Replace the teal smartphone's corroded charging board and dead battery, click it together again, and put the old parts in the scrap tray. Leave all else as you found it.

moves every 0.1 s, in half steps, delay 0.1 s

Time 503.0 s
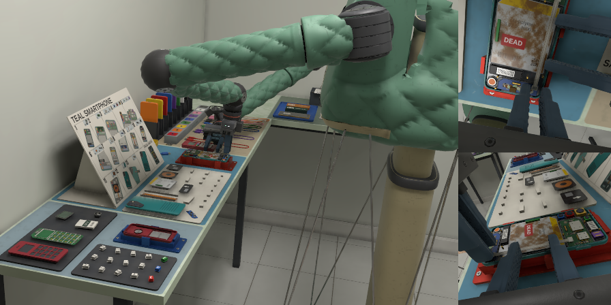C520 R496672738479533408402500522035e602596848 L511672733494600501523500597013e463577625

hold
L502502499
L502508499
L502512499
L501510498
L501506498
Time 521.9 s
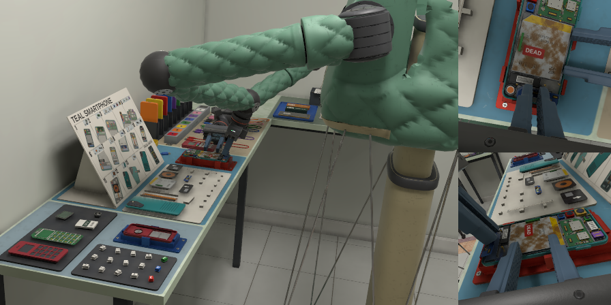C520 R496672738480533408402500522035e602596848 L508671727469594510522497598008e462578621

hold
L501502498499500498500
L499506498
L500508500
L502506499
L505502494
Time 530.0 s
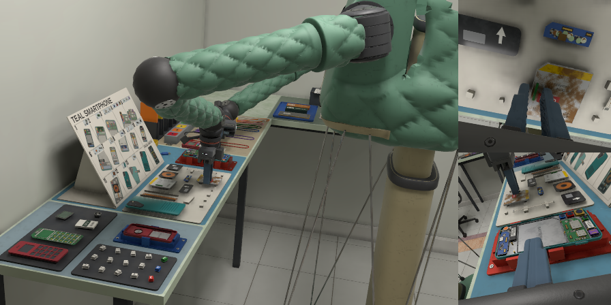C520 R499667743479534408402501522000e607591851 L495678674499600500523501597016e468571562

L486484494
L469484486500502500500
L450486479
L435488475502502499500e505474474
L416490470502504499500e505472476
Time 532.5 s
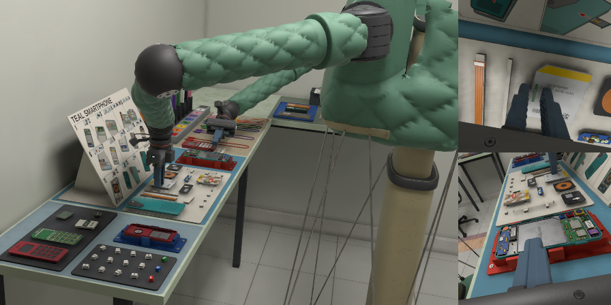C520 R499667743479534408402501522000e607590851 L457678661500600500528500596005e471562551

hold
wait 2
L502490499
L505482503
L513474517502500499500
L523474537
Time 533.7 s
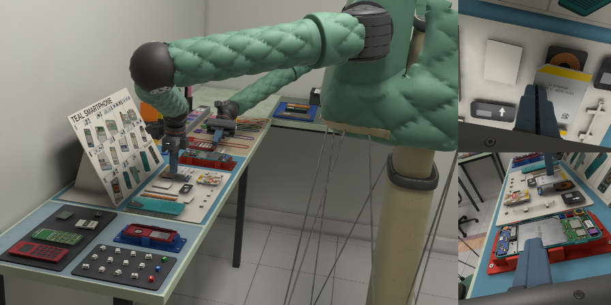C520 R499667743479534408402501522000e607591851 L468672680500600501526499596002e466563563

L558492593e478520598
L558492592502498499500e482522597
L559490595502498499500e486524602
L559490595503498497500e491528598
L553492589e496526593
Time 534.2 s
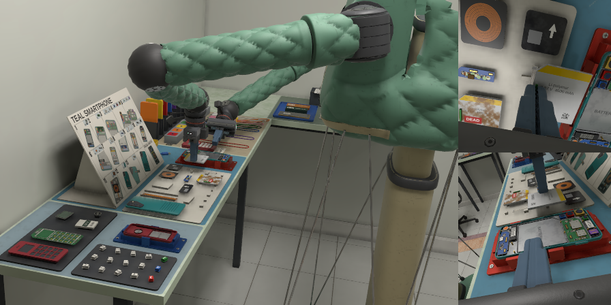C520 R499667743479534408402501522000e607590851 L483670706501600503525497597002e461567587

L547498576502498499500e498522586
L538500560
L528502540
L515502523502500499500
L506502507
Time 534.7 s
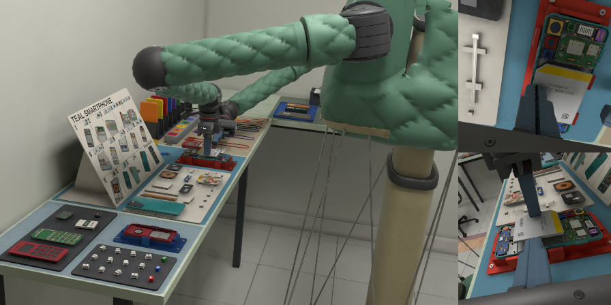C520 R499667743479534408402501522000e607590851 L493671723502600504524496597002e460572606

hold
hold
hold
L499502498501498502500
L499508498499498504500
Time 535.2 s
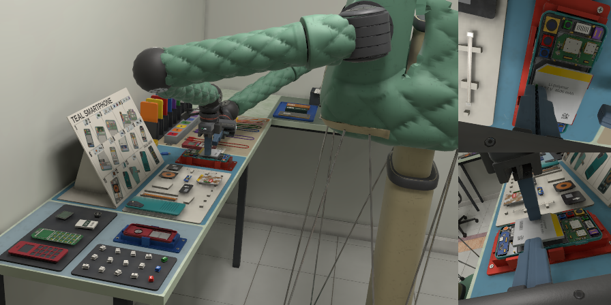C520 R499667743479534408402501522000e607590851 L493671723502600504524496597002e460573607

L498506499
L498502501
L498500499
L501504498
L501502496
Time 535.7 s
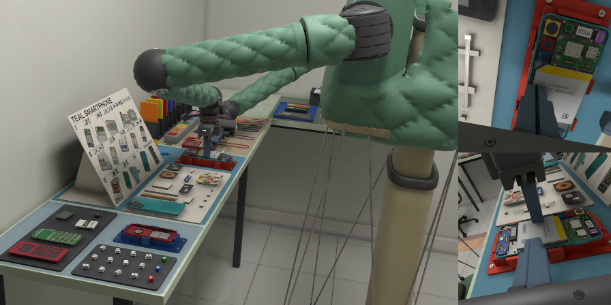C520 R499667743479534408402501522000e607590851 L492673724500600504523496597002e461574608

L500500494
L500498494496500501500
L501498498492500502500
L501498498
L501498498498500501510
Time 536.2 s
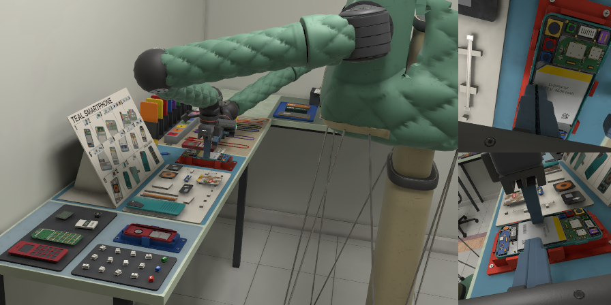C520 R499667743479534408402501522000e607590851 L492674723500600500523500597002e461574609

L501498496500500500507
hold
hold
hold
hold
hold
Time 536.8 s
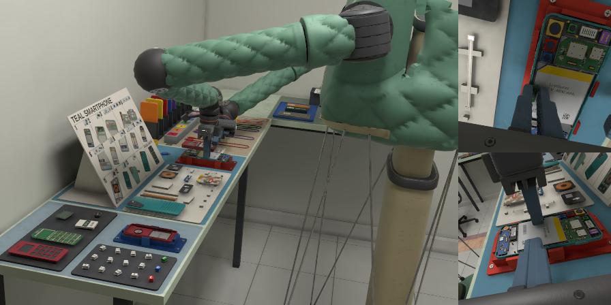C520 R499667743479534408402501522000e607590851 L492674723500600500523500597008e461574609

hold
R500496492 L501490498
R497496484 L503484495
R497498474 L508482483
R494498466 L514486469501500502522e497490482
R495496468 L520490448e499492467
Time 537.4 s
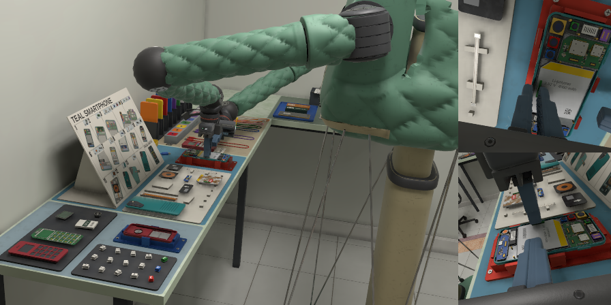C520 R498667739479534408402501522000e604592850 L494672720499600500523500597008e460572607

R498496478 L528494432501500504500e501496454
R499496490 L533502420501498504500e502498443
L535506419501498504500
R501498498 L529512433501500502500
L523518450
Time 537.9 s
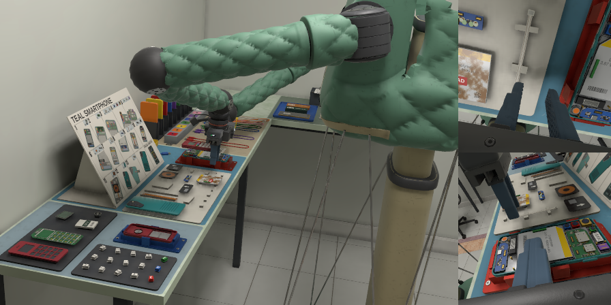C520 R497667736479534408402501522000e603593850 L501673702496600501522500597030e461571592

L514520469
L508516483500500500500
L502508493
hold
hold
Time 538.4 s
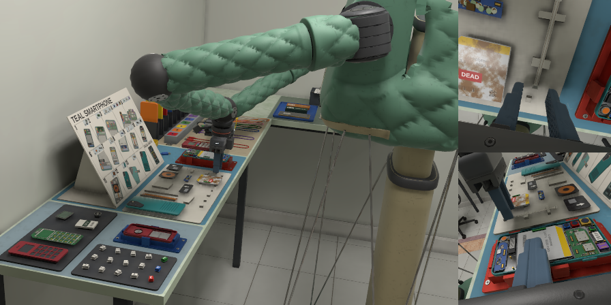C520 R497667736479534408402501522000e603593850 L503676698496600501523500597030e462574589

hold
L501504498
L501510498
L501512498
L502510499501500502500
L502506499
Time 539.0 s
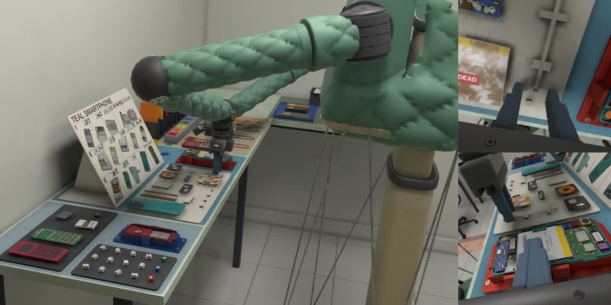C520 R497667736479534408402501522000e603593850 L502679698496600501522500597030e462575589

hold
L501500498
L503500497500500500477
hold
hold
hold
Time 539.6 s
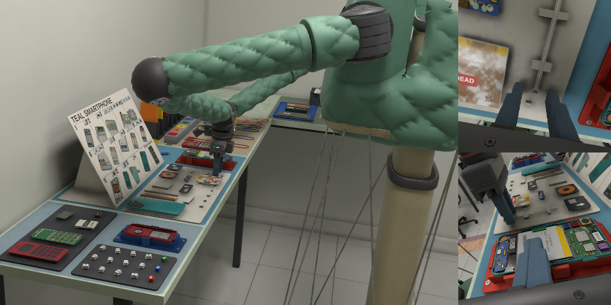C520 R497667736479534408402501522000e603593850 L503680698495600501522500597030e462576589

hold
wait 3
L501496498500500500497
hold
hold
hold
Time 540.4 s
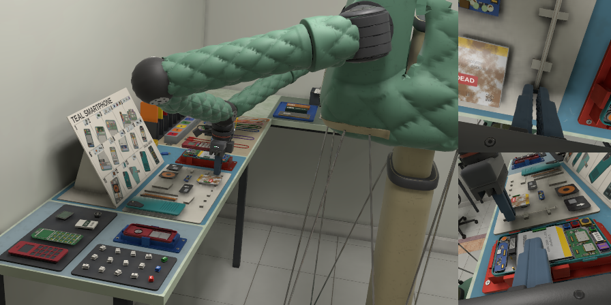C520 R497667736479534408402501522000e603593850 L503679698496600501522500597007e462576589

L501490498
L502478501e496486507
L506468519e493482525
L510462541e491484546
L518468568e492498573
L521478588501500502500e496508593
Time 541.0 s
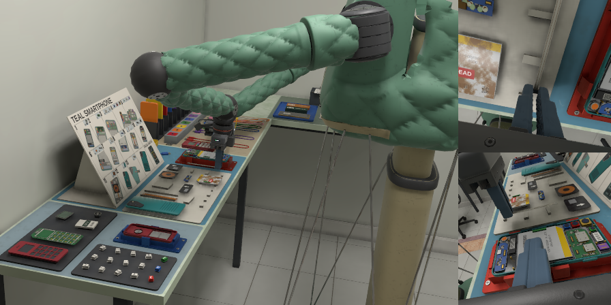C520 R497667736479534408402501522000e603593850 L504674702496600501523500597007e461573594

L525486599e501514604
L524492597501500502500e505514605
L522498583
L517500566
L511502545
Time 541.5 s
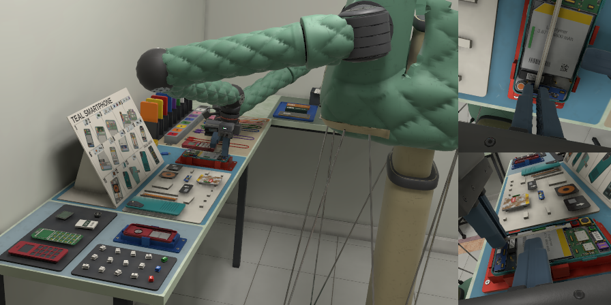C520 R497667736479534408402501522000e603593850 L509671726495600501522501597007e461575618

L507504523
hold
hold
L501498498
hold
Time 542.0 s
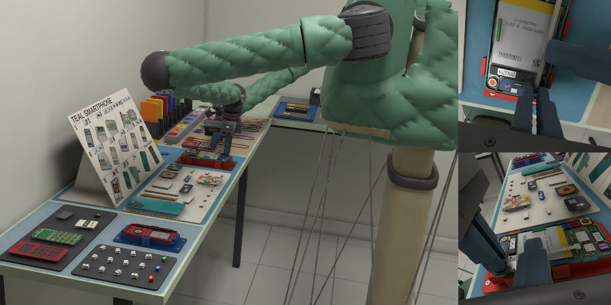C520 R497667736479534408402501522000e603593850 L510672733494600501522500597007e463578624

hold
L502500499501500502500
L502504499
R501504496 L502504499
R502510493 L501504498
R502516493
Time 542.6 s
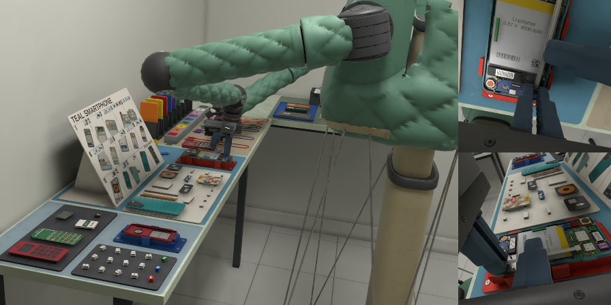C520 R497668736479534408402501522000e603593849 L510673733494600501522500597007e463578625

R501516496501502502500 L501500498
R501512498
R504506499500500500500
R504506499e489504497
R504508499 L501498498
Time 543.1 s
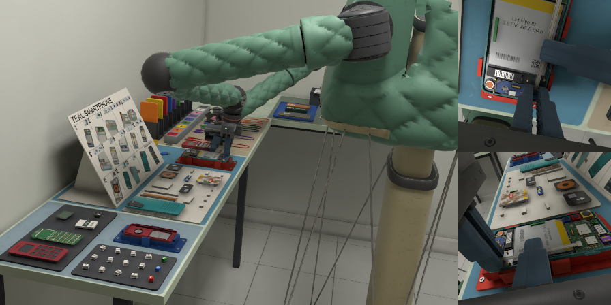C520 R497671736479534408403500523000e603596848 L510674733494600501522500597007e463579624

R502510499
R504512499
hold
L501498498500500500506
hold
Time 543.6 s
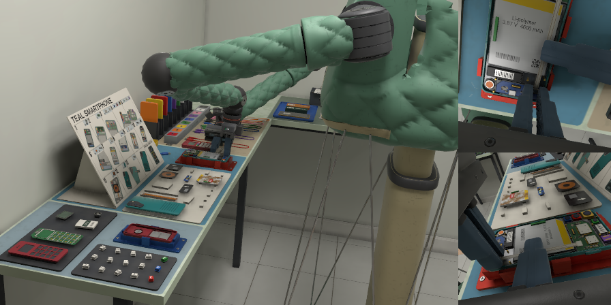C520 R497672736479532408403500522000e602596848 L511674733494600501522500597007e463579624

hold
hold
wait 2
R501506498 L501490498
R501500498 L498484494
R499494496 L493482481501500502500e495484489
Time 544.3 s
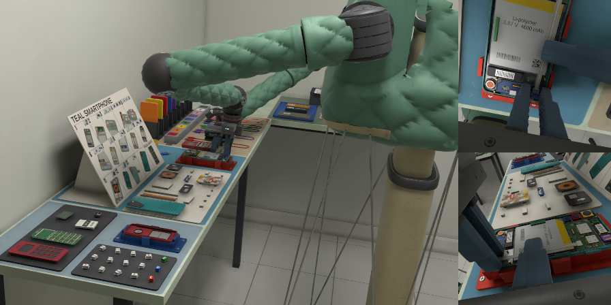C520 R497672736479532408403500522000e602596848 L511674733494600501522500597013e463579624

R499488496 L487484462501500502517e492480471
R500484494 L478488438501500504500e491480446
R503484489 L471492421501500504500e492484428
R500484479 L463496409502500506500e493484412
R496484472 L461500401502500506500e496480406
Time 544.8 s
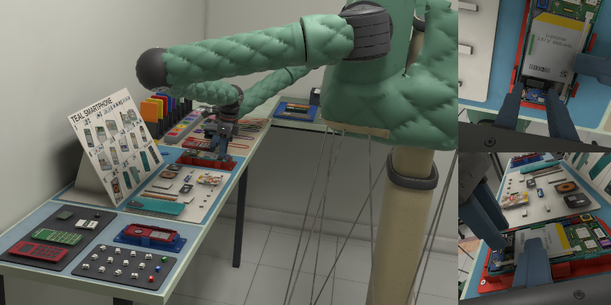C520 R497670735479534408403500523000e602594849 L506671722492600502522500597030e461574613

R493488477 L460502399502500506500e500478406
R497492484 L458502400499500504500
R500496492 L458502400499500504500
L461502401502500506500e515484400
L460502397502500506500e517474399
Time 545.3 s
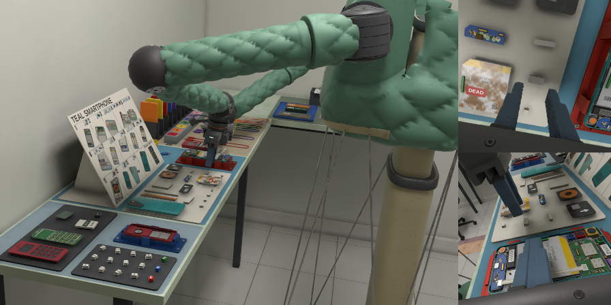C520 R496667730479534408403500523000e599595848 L495672696487599503523500597030e461569586

L460502399500500506500e520476405
L458502400500500506500e525478401
L460504397502500506500e532480403
L460502397502500506500e536478402
L460502397502500506500e541480405
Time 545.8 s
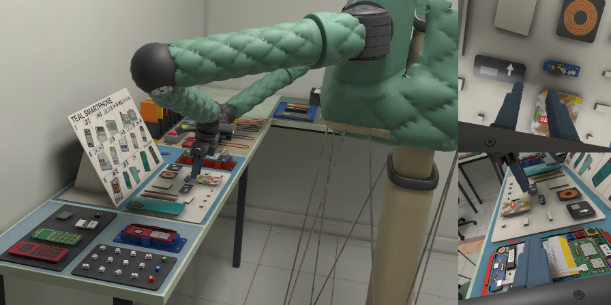C520 R496667730479534408403500523000e599595848 L483673667482598504523500597030e470561553

L458502400502500506500e543478411
L462504405501500504500
L469504422499500504500
L475506434499500504500
L484508459e516494475
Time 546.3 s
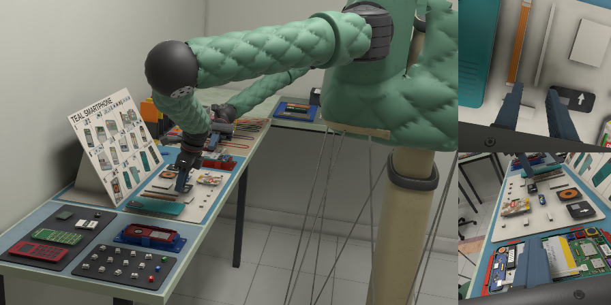C520 R496667730479534408403500523000e599595848 L473674646478597505523500597030e479557534

L490508474501500502500
R502498499 L495504489
hold
hold
hold
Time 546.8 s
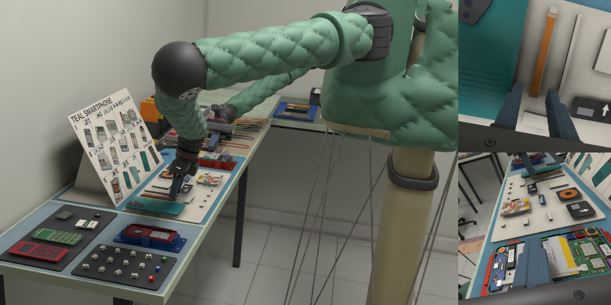C520 R496667730479534408403500523000e599595848 L471676639476597506523500597030e483556529

hold
hold
L502498501
R502498499
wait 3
L501504498
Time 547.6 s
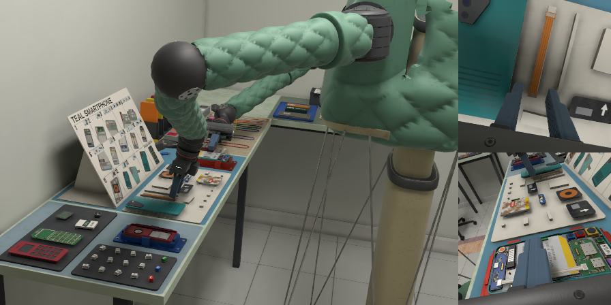C520 R496667730479534408403500523000e600595848 L471676640476597506523500597030e482557529

L503510497
L503514497
L501510498
L502506499
L502502499
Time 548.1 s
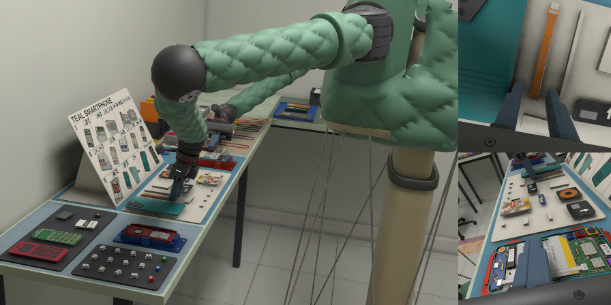C520 R496667730479534408403500523000e600595848 L471679640476597505523500597030e482558530

hold
L502498499500500500479
hold
hold
hold
hold
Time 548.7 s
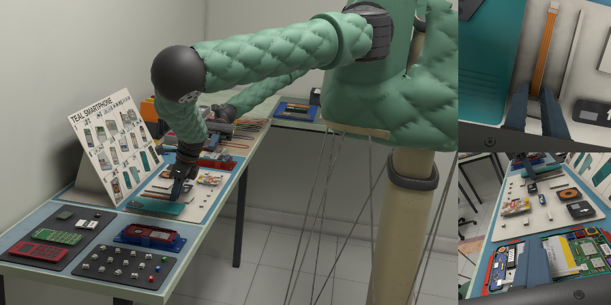C520 R496667730479534408403500523000e600595848 L471679640476597505523500597012e482559530

hold
L503498497500500500496
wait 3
L502490499
L503482503
L510476520e484492523
L518476541e472496541
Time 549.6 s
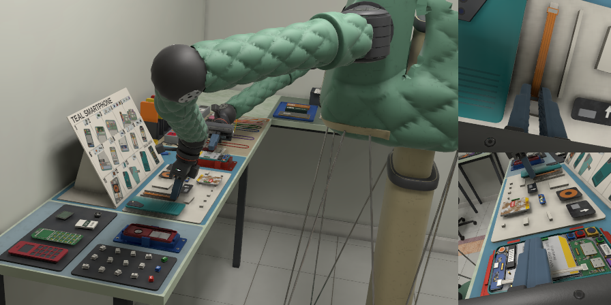C520 R496667730479534408403500523000e600595848 L471677640476597505523500597012e482558530

R502498499 L527480565e460506564
L535484584e453516582
L540490597e451526596
L544492600e453528603
L547492605e454530609
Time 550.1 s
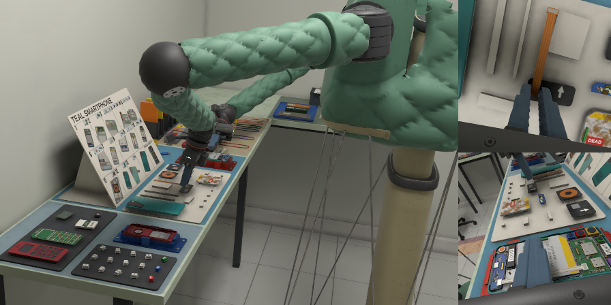C520 R496668730479534408403500523000e600595848 L479673660476597505523500597012e471562551

L545492604e459528612
L544492602e466528612
L543492600e472528612
L543492600e478528611
L544492602e483528613
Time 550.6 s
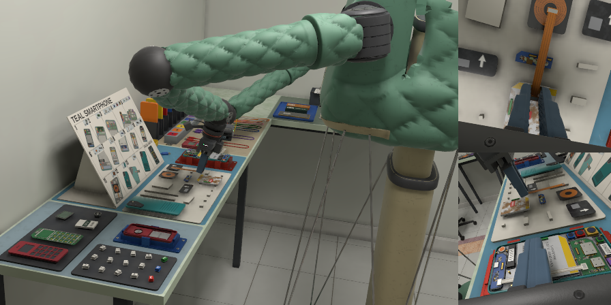C520 R496668730479534408403500523000e600595848 L489672685476597505523501597012e463567574

L545492604502500499500e487526614
L544492602e493526612
L542492600e499524611
L542494594e503524605
L536498581e506520592
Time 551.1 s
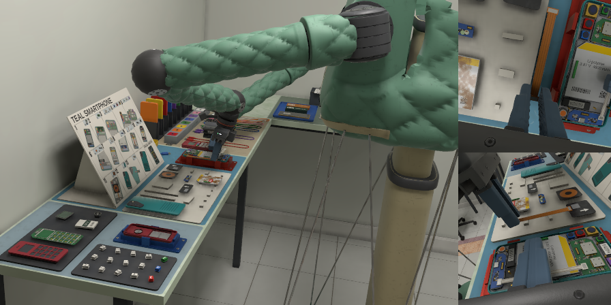C520 R496668730479534408403500523000e599595848 L500671712477597505523500597012e461574603

L529500564
L519502543
L513506523
L507504508
hold
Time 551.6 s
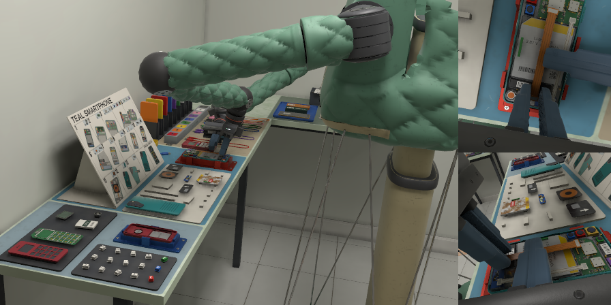C520 R496668730479534408403500523000e599595848 L507672728477597505523500597012e462578620

hold
L501500498499500498500
L501502498
R501504498 L501504498
R501512496 L501504498
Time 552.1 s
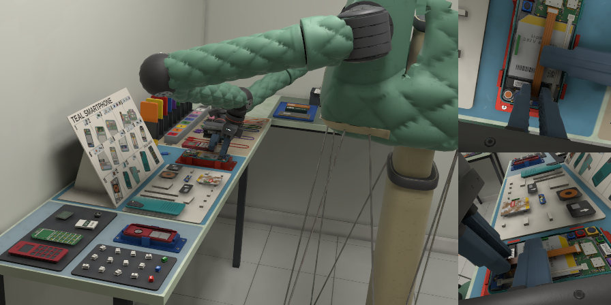C520 R496668730479534408403500523000e599595848 L507672728478597505523500597012e462579620

R502514493
R501514496
R501510498 L501498498
R503506497
R503506497
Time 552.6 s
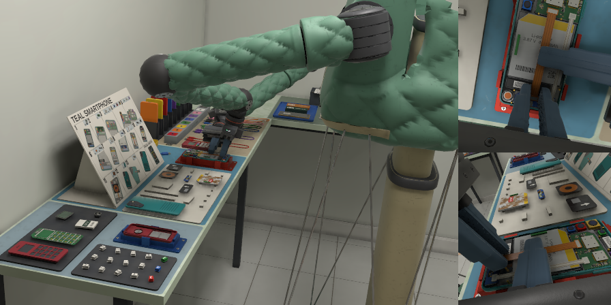C520 R496671730479534408403500523000e599597847 L507673728478597505523500597012e463579620

R504510499
R504512499
R504514499 L502496499
hold
L502496499498500501510
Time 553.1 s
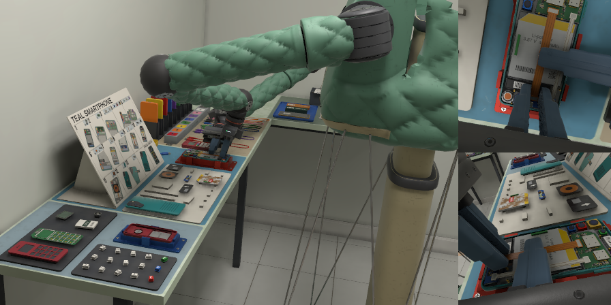C520 R496672730479532408403500522000e599598847 L507674728477597505523500597012e463580620

L501496498500500500507
hold
L501496498
hold
hold
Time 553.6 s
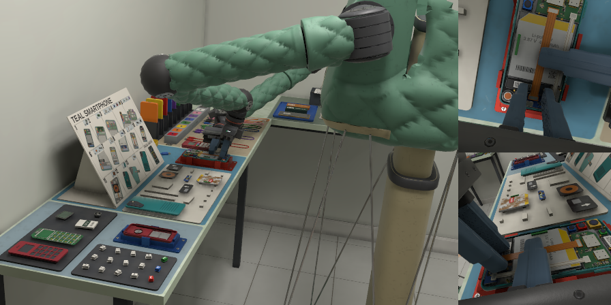C520 R496672730479532408403500522000e600599847 L507674728477597505523500597019e463580620

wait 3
R503506497 L501490498
R501500498 L500484494
R499494498 L494484479499500498500e495486483
R499490498 L486488458499500496540e493482462
R501486502 L474492433498500494540e491480434
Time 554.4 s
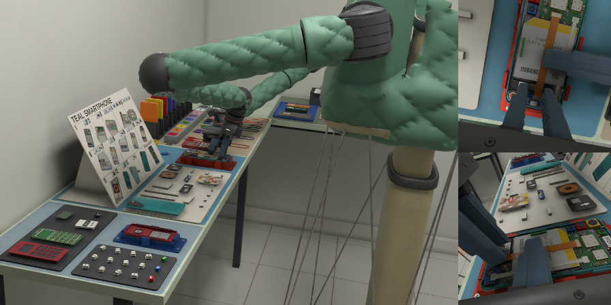C520 R496671730479533408403500523000e599598847 L506672726478598505523500597019e462578619

R499486511 L469498413498500492540e493482412
R491486527 L461502401497500490540e497482395
R484484544 L459504395497500490523e502482385
R482488553 L457506396499498490500e507478388
R483492555 L457504394497498490500
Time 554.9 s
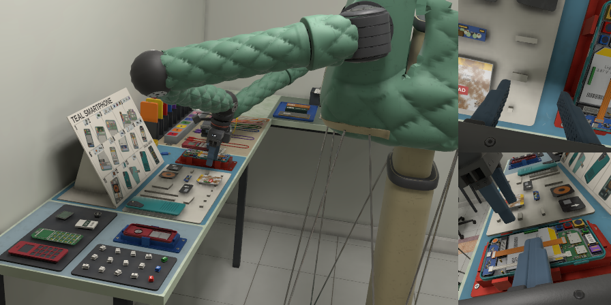C520 R493668737479534408403500522000e600595849 L496672702486599503523500597072e461573594

R488494539 L457504394497500488500
R492496523 L459506393497500488500e522478396
R498496509 L459506395497498490500e524474402
L459506395497498490500e527476407
L466508412498500492500e524482426
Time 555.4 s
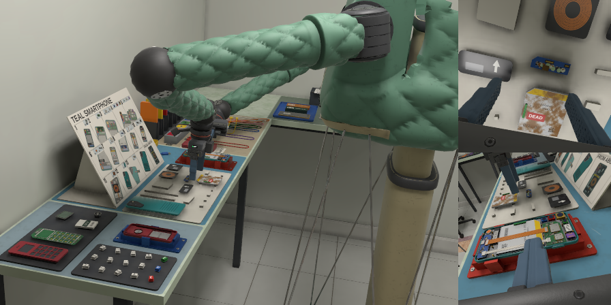C520 R490668745479534408403500523000e602593850 L484674675495600501522500598081e466566564

L471508427498500494500e522486439
L482508453499500496500e514496469
L492510473499500496500
L497506488
hold
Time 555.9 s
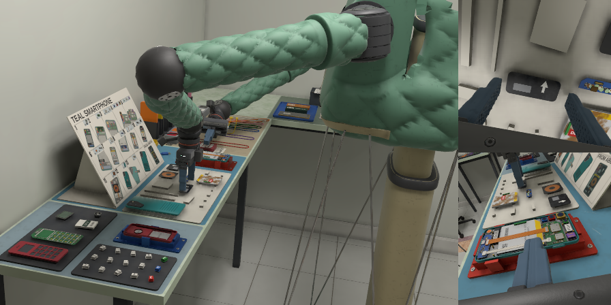C520 R491668745479534408403500523000e602593850 L479676661500600500522500598081e471563550

L501498498
hold
hold
hold
L501506498
L501512498
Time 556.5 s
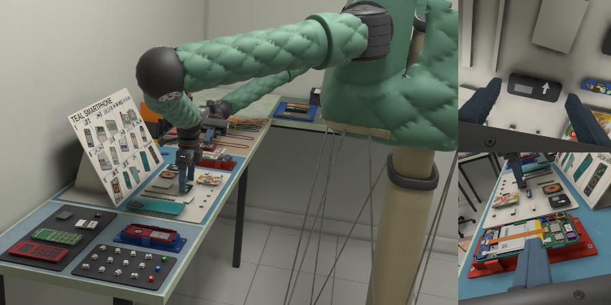C520 R491668745479534408403500522000e602593850 L479677661500600500522500598081e472563549

L501512498
L501510498
L501506498
L501504498
hold
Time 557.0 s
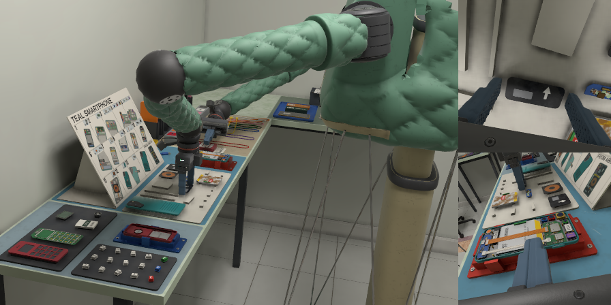C520 R491668745479534408403500523000e602593850 L479680661500600500522500598081e472565550

hold
L503498497501500502481
hold
hold
hold
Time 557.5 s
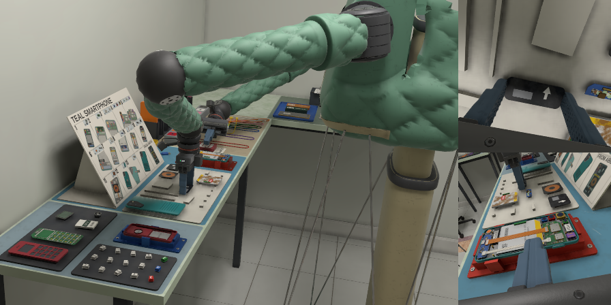C520 R491668745479534408403500523000e602593850 L479680661499600500522500598069e472565550

L502498499
hold
L501498498500500500490
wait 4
L502488499
L503480503
L510474520
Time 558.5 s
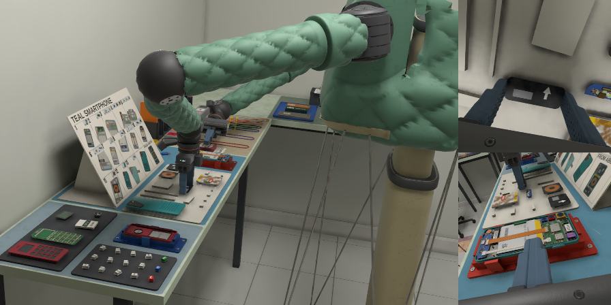C520 R491668745479534408403500523000e602593850 L479679661500600500522500598069e472565550

L520474540e479494543
L530478566e471504567
L537482583e469514586
L544488595e469522601
L545490599e472524606
